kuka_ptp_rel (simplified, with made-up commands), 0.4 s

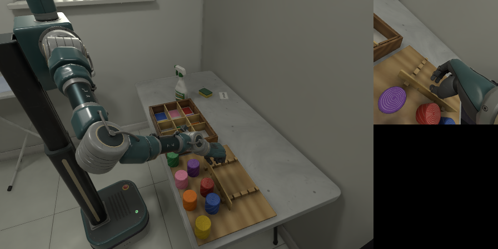R joints -11 71 -20 95 35 -24 43, 457 -443 133, 9 0 -100, 99 -11 9, 10, tips 15 34 124, 23 59 125, 6 59 125, -10 40 66, -21 39 60. Torso joints 833. Base. Camera 47 -879 815, 41 66 -63, 85 -53 0

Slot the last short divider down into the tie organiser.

PTP_REL {A1 0.77, A2 -5.34, A3 0.58, A4 -6.00, A5 -3.87, A6 0.18, A7 0.84}
GRIP(10.0)
